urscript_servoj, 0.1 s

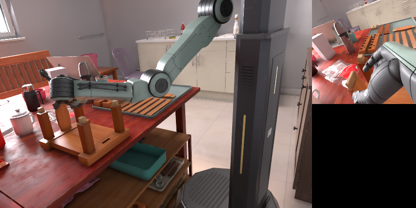R joints -73 47 59 -65 -110 151, 485 551 169, 80 16 -58, 18 -98 -2, 35, tips 19 19 148, 20 93 150, 8 52 89, -13 48 80. Torso joints 511. Base. Camera -407 902 469, 65 -66 -36, -73 -68 -9
servoj([-1.2827, 0.8129, 1.0275, -1.1375, -1.9248, 2.6340])
rq_move(177)
set_thumb([0.019, 0.019, 0.148])
set_index([0.020, 0.093, 0.150])
set_middle([0.008, 0.052, 0.089])
set_ring([-0.013, 0.048, 0.080])
set_torso([0.511])
set_base([0.000, 0.000, 0.0000])

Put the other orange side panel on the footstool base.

servoj([-1.2828, 0.8124, 1.0212, -1.1360, -1.9222, 2.6408])
rq_move(176)
set_torso([0.517])
set_base([0.000, 0.000, 0.0002])
